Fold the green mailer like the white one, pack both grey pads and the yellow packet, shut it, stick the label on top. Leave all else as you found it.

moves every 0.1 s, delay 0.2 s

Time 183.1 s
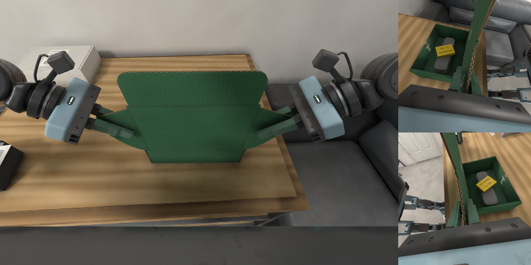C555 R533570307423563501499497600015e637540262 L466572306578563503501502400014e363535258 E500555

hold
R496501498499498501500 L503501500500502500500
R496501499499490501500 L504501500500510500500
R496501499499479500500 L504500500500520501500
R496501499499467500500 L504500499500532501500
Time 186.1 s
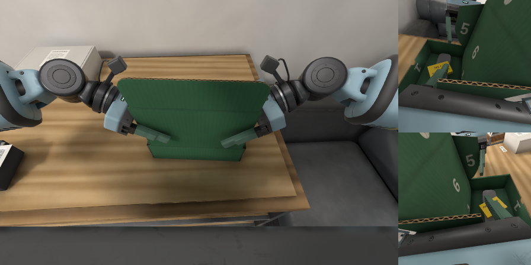C555 R512576314414548486485501599091e624544279 L486577314587548488488499401072e375543276 E500555

R499508511481500499500e485505513 L502509511481500500500
R499509511481500499500e484511512 L501511510481500500500
R498510510481500499500e484519510 L501513509481501500500e515521510
R498511509480500499500e483525508 L501514507480501500500e516529509
R497511507481500499500e482527506 L501515506479500499500e515530506
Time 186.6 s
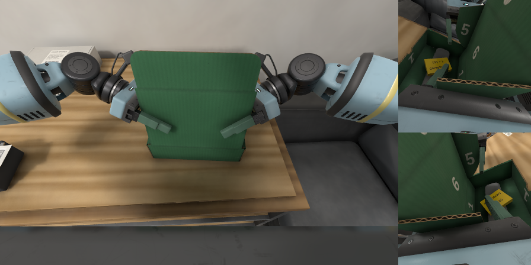C555 R513579320413541471485534593091e618549284 L486580320587542474488467406072e381546282 E500555

R496511506483500499500e483525505 L500514504480500499500e516528504
R496508503489500499500e488515503 L500511501487500499500e510520502
hold
hold
R498500499
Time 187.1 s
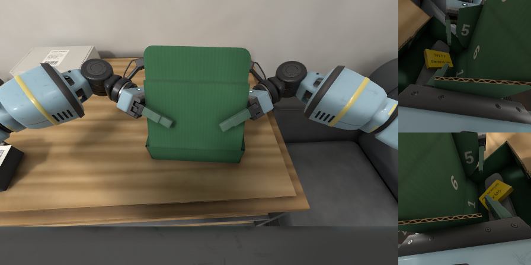C555 R513584323414531460485559579092e610561287 L486585323587533463488442420070e389558285 E500555

R501499501
R517493509
R536486518
R546483522e508495496
R544484521503499501500
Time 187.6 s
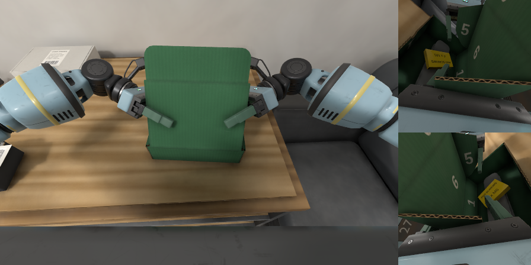C555 R518582326414531460485559579091e611560286 L486585324587533463488441420070e389558285 E500555

R533487516513497507500
R521488511525495514500
R511489507534494518500
R505489505540493520500
R501489503542494520500
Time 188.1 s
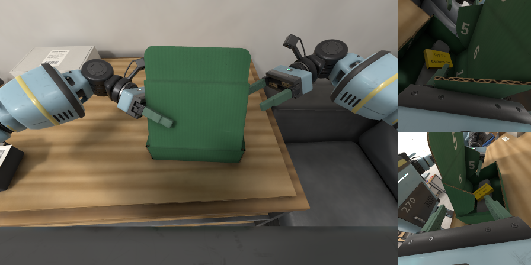C555 R536574335411529464474533591091e615559284 L486585324587533463488441420070e389559285 E500555

R499488502542495520460e504510493
R499487502543495519500e504509493 L501502497500501499500
R498487502544496518500e502511493
R499488502544497517500e501513492
R499488502544498516500e500513492
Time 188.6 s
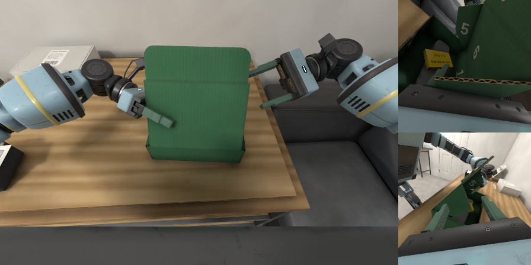C555 R536567336406521474467449579070e617565280 L486585323587533463488441420070e389558285 E500555

R499488502545499515500 L500503498
R499487503546500514500
R499488502546501512500
R499488502545501511500e498513494
R499488502545502510500e497512495
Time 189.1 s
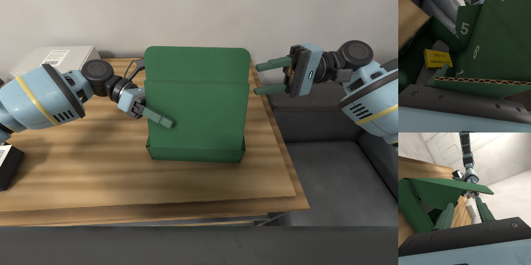C555 R536561338402511486487401509051e616573276 L486585323587533463488441420070e389559285 E500555

R499487503546503510500e494514494
R499487503547504508500e493515494
R499489502543505507500e493514495
R499493501526503504500
R500497501509501501500
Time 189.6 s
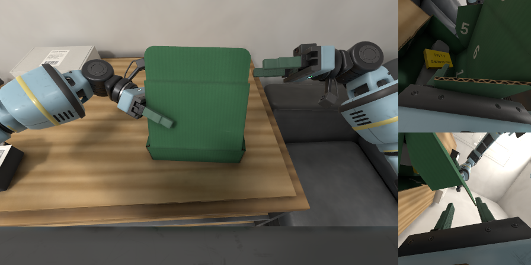C555 R535554339400502497501428430051e614580272 L486585323587533463488441420070e389559285 E500555

R500500500
hold
R500500498500500500500
R502497492502502500500
R502494487503504500494
R487495491502503500500
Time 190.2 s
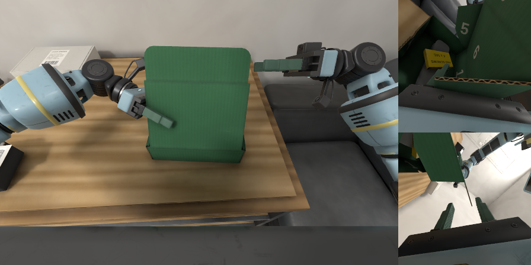C555 R535553339400500499501440420051e613582271 L486585323587533463488441420070e389559285 E500555

R471498497501501500481
R466500500
R472500501500500500469
R485500501
R496500500
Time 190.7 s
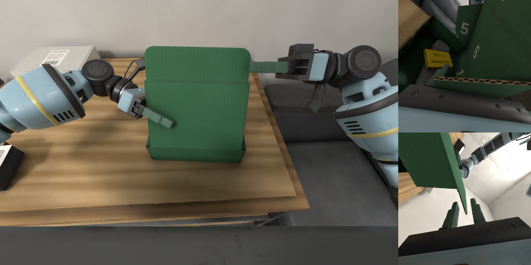C555 R526551335400500503498443418028e612584271 L486585323587533463488441420070e389559285 E500555

hold
R500499499499499501500
R499500501495499501500
R499502502487499501500
R500506505473499502500e504494502
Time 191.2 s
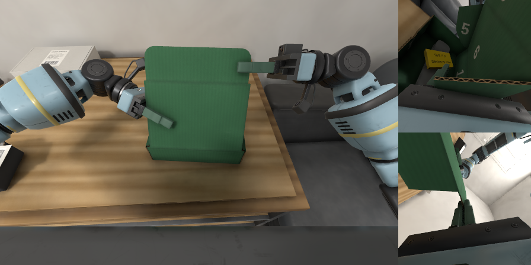C555 R523551336400501504497443418003e610585272 L486585323587533463488442420070e389559285 E500555

R500509507460499502500
R499512506452499502500
R499514504449499501500
R498516501447498501500e507492500
R498516499449498501500e508492499
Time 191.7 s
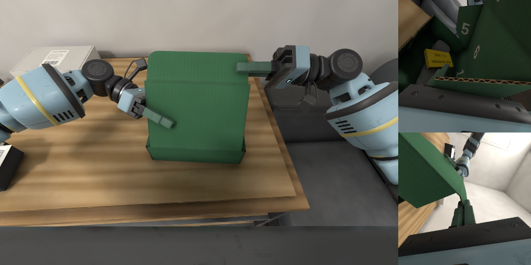C555 R523555339400500504498408460003e612582273 L486585323587533463488441420070e389559285 E500555

R499514496455499501500e508493498
R499512495463499501500e507494498
R498508496475499500500
hold
R498496500513499499500
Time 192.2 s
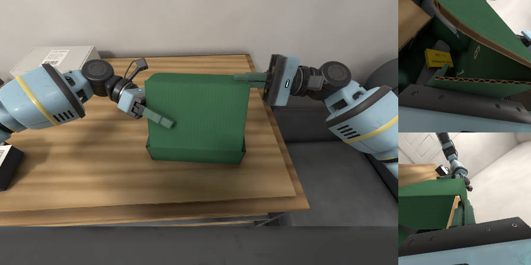C555 R523562339400499504502410543003e616578271 L486585323587533463488441420070e389559285 E500555

R499491503534499499516
R499487502544499499500 L500502499
R500487502544500499511e493505503
R507491500532500499500
R517495499518500499508
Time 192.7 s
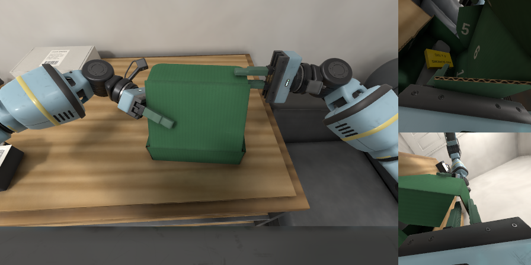C555 R523559339400500503501401513019e614580272 L486585323587533463488441420070e389559286 E500555

R530498499
R537498499504499499540
R525489496516493492540
R508481493530487484529
R494478492537484480500e494467528
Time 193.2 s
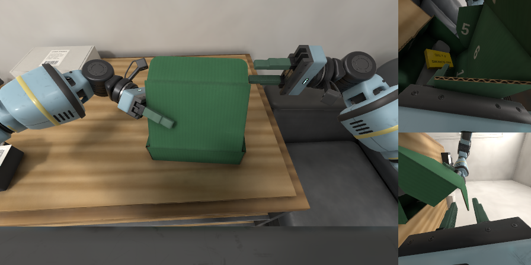C555 R534556338400501502499402478044e618579269 L486585323587533463488441420070e389559286 E500555

R487483493538484479500e491467529
R481490495538484479500e486471527
R476498497537484480500e483476525
R474501498538484480500e483477522
R474505499536485481500e484480518
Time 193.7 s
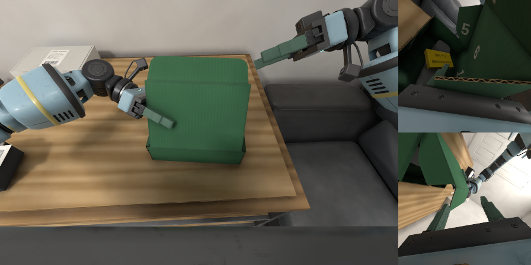C555 R532548335409540489484440422073e614564282 L486585323587533463488441420070e389559286 E500555

R473510499529488484500
R474517499520492489500
R483524500510496495500
R494527501
R500527499
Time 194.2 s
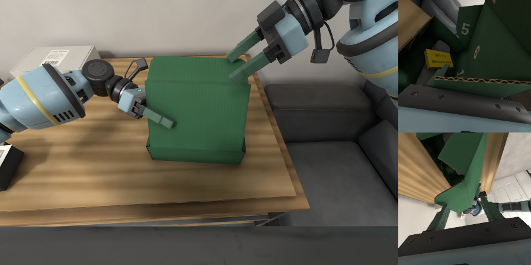C555 R519551334428569500495495400073e605556292 L486585323587533463488441420070e389559286 E500555

R500523497
R500520494
R500517492499500500494
R500513491
R500510492
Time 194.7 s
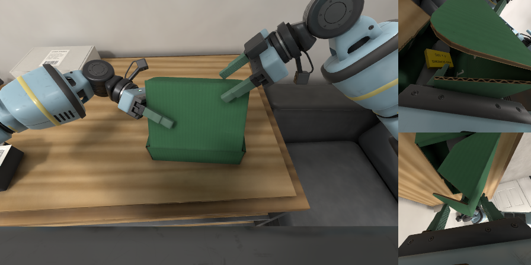C555 R516564334429570503497501400073e606563288 L486585323587532463488441420070e389559286 E500555

R499506495
hold
hold
hold
hold
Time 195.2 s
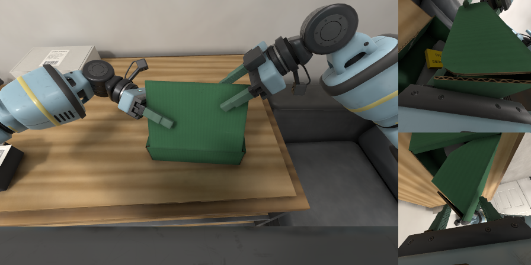C555 R516568331429570503497501400067e608565286 L486585323587532463488441420070e389559285 E500555

R500501499
hold
hold
L500500500500500500500
hold
hold
hold
L500500500500500500518
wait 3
L495498502500501499500
L480493507e496504495
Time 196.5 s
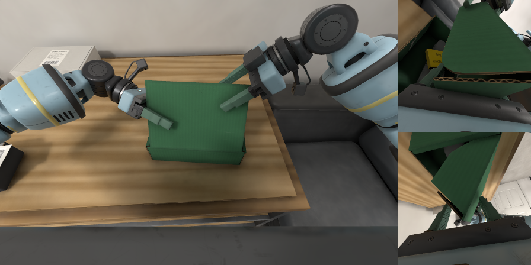C555 R516568331429571503497501400067e608565286 L486585323587533463489441420088e389559285 E500555

L467488512e492502493
L463487515e492495495
R501505500499501500505 L463487515e493491498
R503515504499502500500 L464486516e495490499
R505524507499503500511 L469489513
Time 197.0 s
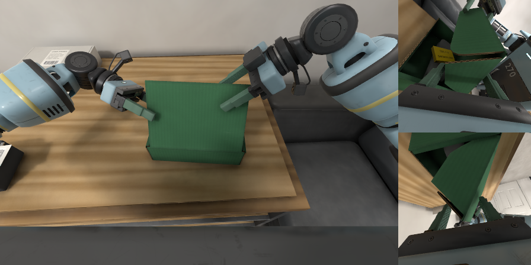C555 R516568331429571503497501400067e608565286 L474581328587532463488441420088e386559283 E500555

R504526507 L484494507
R502525505499500499510
R501524502
R500521500500500499505
R500518500
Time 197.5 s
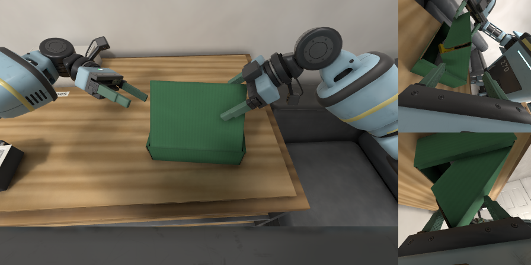C555 R517578334429570504494500400091e609570284 L462577333587532463488441420088e385555283 E500555

R500514500
R500511502
R500511503500501500505
R500511504
R500511507502500499500
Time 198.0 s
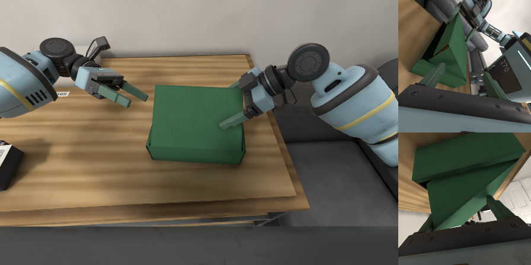C555 R517585334429570503495499400098e609573282 L462577333587532463488441420088e385555283 E500555

R501512514
R501512523
R501512530
R501509531
R502509527501501500503
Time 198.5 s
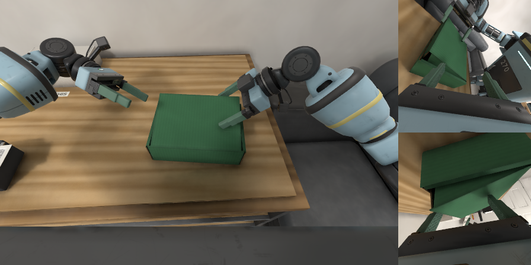C555 R518589340429571503495499400103e606574284 L462577333587532463488441420088e385556283 E500555

R502508521501501500500
R501508513
R501508508
hold
hold
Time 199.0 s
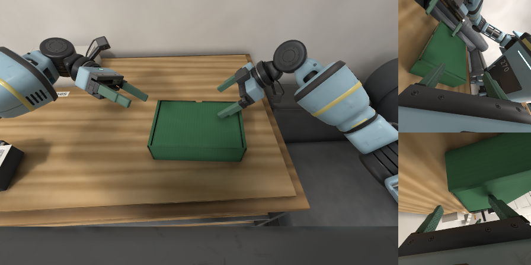C555 R518593352429570504494499400106e599573288 L462577333587532463488441420088e385555283 E500555

hold
hold
R502495502500499491460 L484491492510510508464
R505484503499497483460 L468482484520519517500
R507478505498496477460 L460478482523524520500
R510482505496496472460 L459479480522526521500
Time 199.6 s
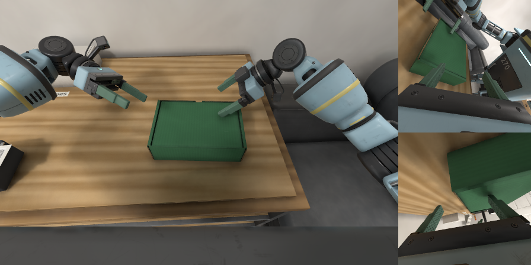C555 R519592352432573502495497400101e598571289 L460575331583538459485445418088e384553283 E500555

R511485508495496470460 L459479481519528521500
R512486509495496470460e462455520 L457479482517529521500e495464498
R512486508495496471460 L455483482515531520500e494458493
R512486507496496475460 L452488480512532520500e490457487
R507491504497498485467 L450497480509532521500e491460482
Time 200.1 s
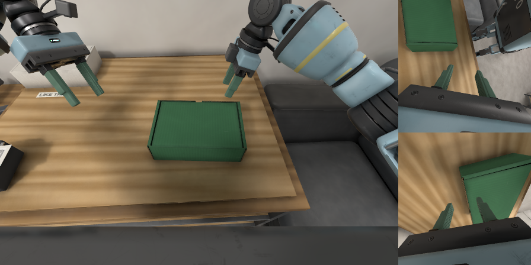C555 R524583356476597491500491400048e583549302 L438564322538580453459469414052e380535282 E500555

R502497502499499495500 L451505481507532521500e490464479
L453512482505532522500e491473480
L454516484502532523500e491483482
L455519485499531523500e492490485
Re502497500 L457522486497530523500e493495488
